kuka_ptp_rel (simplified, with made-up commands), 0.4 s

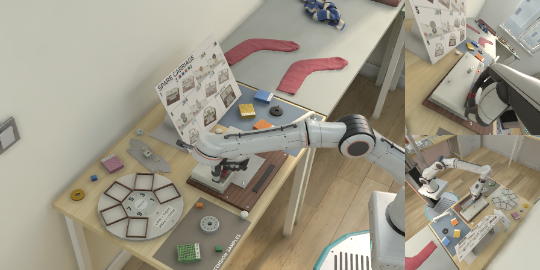R joints -12 46 56 -75 125 81, 705 13 57, 0 -2 -100, -38 -93 2, 5, tips 25 48 154, 26 85 156, 9 64 89, -14 61 80, -31 60 73. Torso joints 331. Base. Camera 576 1190 1391, 12 -71 -70, -98 -18 1

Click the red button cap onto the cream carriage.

PTP_REL {A1 0.01, A2 0.15, A3 -0.03, A4 0.12, A5 -0.18, A6 0.17}
GRIP(0.0)
SET_thumb({thumb_x -0.4, thumb_y -3.1, thumb_z 1.4})
SET_index({index_x -1.0, index_y 3.7, index_z 2.1})
